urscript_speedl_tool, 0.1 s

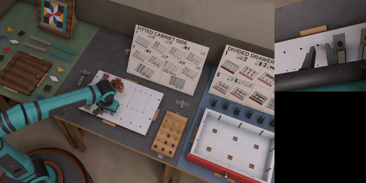R -160 1365 700, 0 100 1, -92 -1 40, 26. Camera 1425, -1 85 52, 100 1 0

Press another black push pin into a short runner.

speedl(in_tool([0.052, -0.239, 0.005, 0.00, 0.00, 0.00]), a=5)
rq_move(194)
